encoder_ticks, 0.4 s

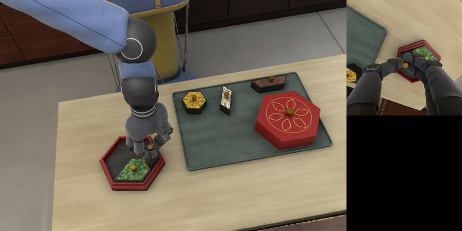R joints 121 20 -128 102 -60 23 -125, 776 -84 902, 0 -2 -100, 39 -92 2, 1, tips 0 -13 176, 15 6 176, -15 17 178. Torso joints 574. Camera 1248 -72 1693, -58 7 -81, 22 97 -7
3430,2276,596,3205,1362,2314,627,1,0,-13,176,15,6,176,-15,17,178,574

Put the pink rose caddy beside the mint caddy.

3426,2274,596,3207,1365,2310,626,0,0,-6,173,15,6,176,-15,8,175,574
